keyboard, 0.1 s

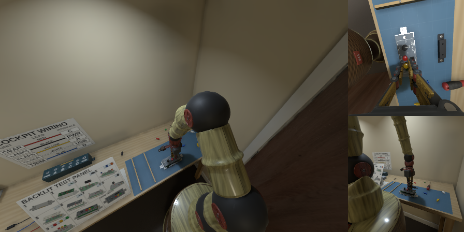R 6 840 407, 0 100 -1, -38 0 93, 13. Base. Camera 1771, 0 71 71, 100 0 0

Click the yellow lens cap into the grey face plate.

> f3 x6
